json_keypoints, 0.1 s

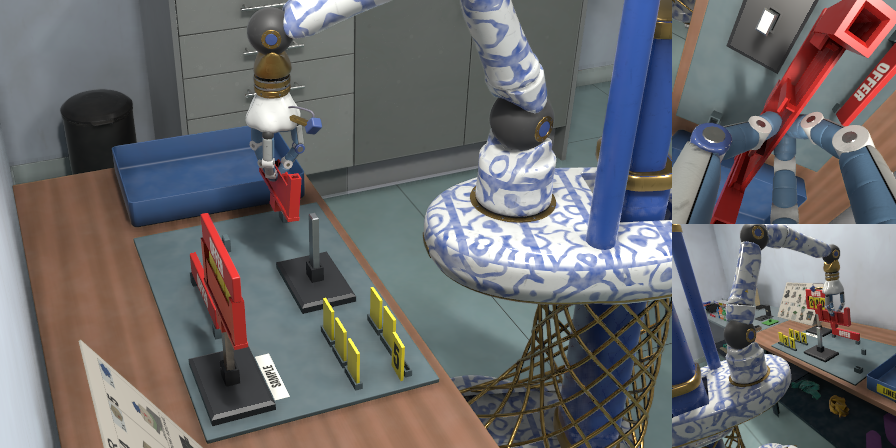R 504 74 1022, 1 1 -100, 97 26 1, 1, tips 0 -10 147, 6 5 146, -6 4 146. Base. Camera 521 1517 1833, -7 -84 -54, -100 9 0
{"arm": {"points": [502.5, 73.4, 1142.0, 493.7, 71.2, 1021.9, 514.3, 76.8, 1022.2], "thumb": [0.0, -10.5, 147.0], "index": [6.4, 4.6, 145.7], "middle": [-6.2, 4.5, 146.4]}, "base": [0.0, 0.0, 0.000]}

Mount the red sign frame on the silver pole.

{"arm": {"points": [466.6, 99.8, 1161.8, 457.4, 97.8, 1041.8, 476.7, 103.1, 1041.9], "thumb": [0.0, 0.3, 141.4], "index": [0.4, -4.4, 140.7], "middle": [0.8, -4.5, 140.4]}}
